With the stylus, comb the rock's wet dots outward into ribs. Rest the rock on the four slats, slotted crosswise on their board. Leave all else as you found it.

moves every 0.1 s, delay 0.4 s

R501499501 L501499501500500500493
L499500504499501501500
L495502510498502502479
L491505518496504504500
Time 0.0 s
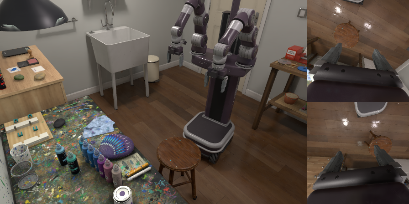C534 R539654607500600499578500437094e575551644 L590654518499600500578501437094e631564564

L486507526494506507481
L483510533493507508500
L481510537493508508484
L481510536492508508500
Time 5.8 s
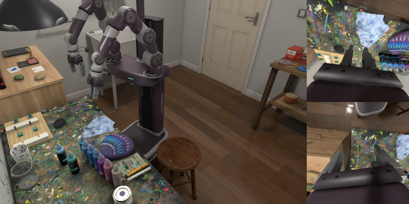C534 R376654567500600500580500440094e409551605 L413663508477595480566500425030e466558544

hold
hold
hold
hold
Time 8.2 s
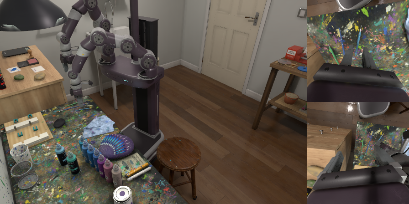C534 R364653568500600499581500441094e402550603 L380696537500600499532499405030e425586547

hold
R502498500
hold
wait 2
L501506501
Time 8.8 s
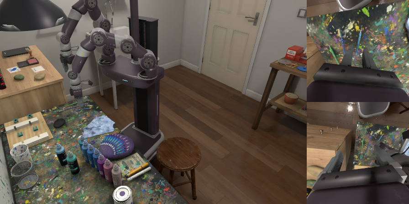C534 R364653568500600499581500441094e402550603 L380696537500600500532500405030e425587546

L501513502
L502516502
L502515502
L501514501500499501500
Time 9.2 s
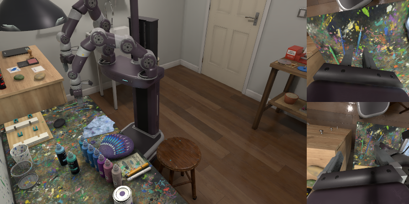C534 R364653568500600499581500441094e402550603 L380696537500600500532500405030e425587546

L502512501
L501506500
L501501500
hold
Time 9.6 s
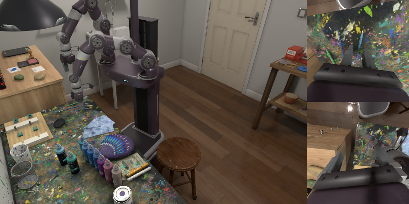C534 R364653568500600499581500441094e402550603 L380703538500600500532500405030e423591546

hold
L501503500
L501505500
L501506500
hold
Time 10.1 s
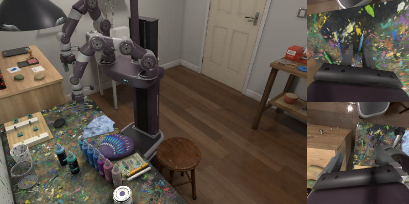C534 R364653568500600499581500441094e402550603 L380706538500600500533500406030e422593546

hold
L501502500
L502499501500500499470
L502498501
hold
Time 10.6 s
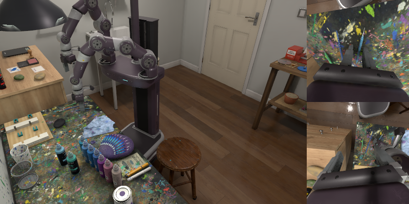C534 R365653568500600499581500441094e402550603 L380706538499600500533500406030e422593546

hold
L501497500
L501490500
L502481499
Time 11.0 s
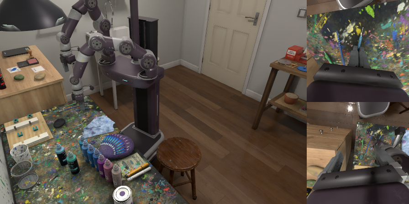C534 R364653568500600499581500441094e402550603 L380705538500600500533500406006e422593546

L508474491498496500500
L516473481497491499500
L524479472495486498500
L530487465494483498500
L532491462493482498500
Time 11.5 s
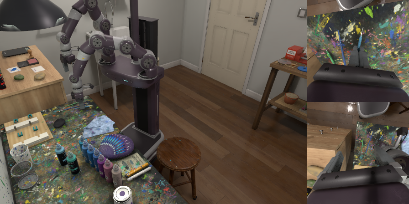C534 R364653568500600499581500441094e402550603 L381701538500600500533500406006e423590546

L532492461493482498500
L532491461492482499500
L533491461492482499500
L533491461492482500500
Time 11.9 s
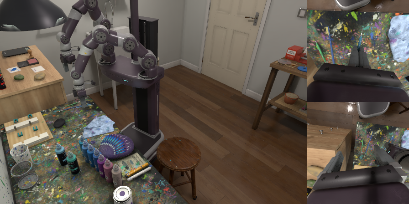C534 R364653568500600499581500441094e402550603 L389693527502600494550494413006e430581542

L532491461491482500500
L533491462491482500500
L532491461491482501500
L532491461491482502500
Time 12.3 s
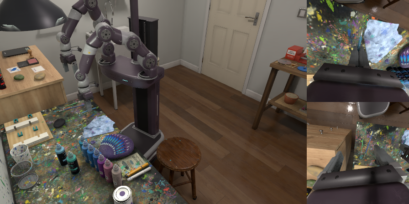C534 R364653568500600499581500441094e402550603 L403689511506599486570486430006e437577536

L532491461491482502500
L532491462491482502500
L532491461491482503500
L532491461490483503500
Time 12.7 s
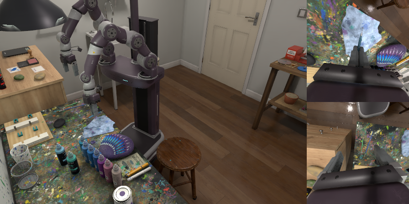C534 R364653568500600499581500441094e402550603 L416686494509597476586480453006e444574529

L532490461490483503500
L532490462490483504500
L532490462490483505500e515501487
L532491461490483505500e515502486
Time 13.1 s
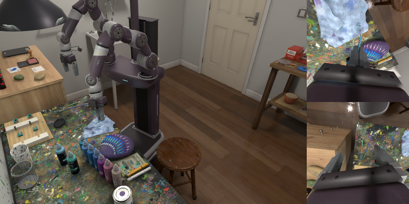C534 R364653568500600499581500441094e402550603 L428683480513594469595479476006e452572524

L531491461490484505500e515503486
L531491462490484505500
L532490462489484506500
L531490463489485506500
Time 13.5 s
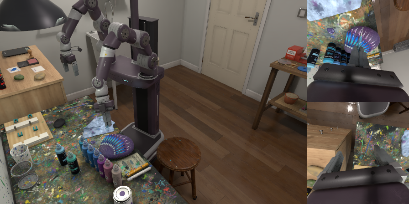C534 R364653568500600499581500441094e402549603 L443679461517590459599484506006e459572518

L529491465490486506500
L521500475493490504500
L511509487496495502500
L504508495497498501500
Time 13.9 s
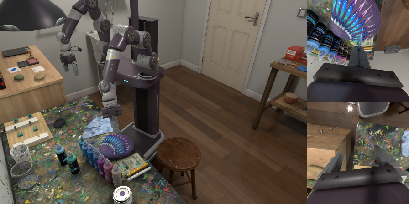C534 R364653567500600499581500441094e402550603 L457675445520585451595495531006e466574513

hold
hold
hold
hold
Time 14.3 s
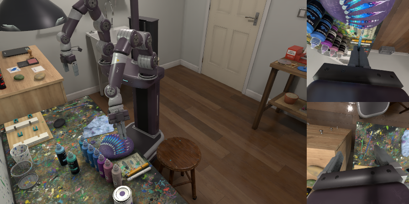C534 R365653567500600499581500441094e402550603 L466675434523581446590504544006e470578508

hold
hold
L500499501
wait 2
L493503492
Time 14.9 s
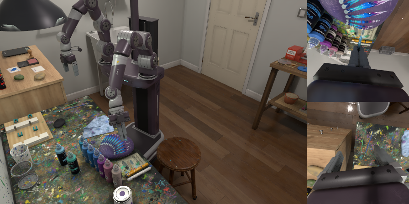C534 R364653567500600500581500441094e402550603 L466676434523581445589505545006e470579508

L486509484
L481514477
L480516474
L486516482
L494514493
L503508503
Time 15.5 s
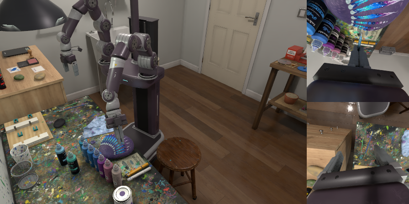C534 R364653567500600499581500441094e402550603 L462679429523581446589505545006e468582505

L510503508
L513499510
L514499511
L514499512
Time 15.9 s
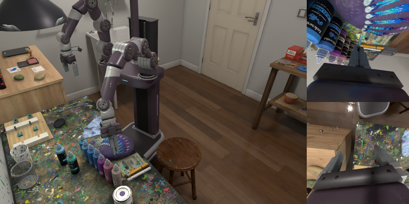C534 R364653567500600500581500441094e402550603 L457685422523581446589505545006e464591499

L514500512
L514500512
L515501512
L515501512
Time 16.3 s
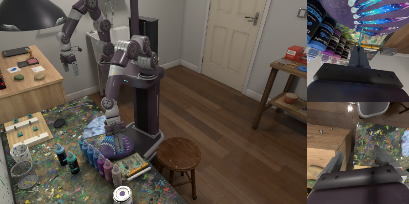C534 R364653567500600500581500441094e402550603 L462686426522581445589506545006e467589501

Re501500500 L514501512e506495503
L514502512
L514502512
L513503512
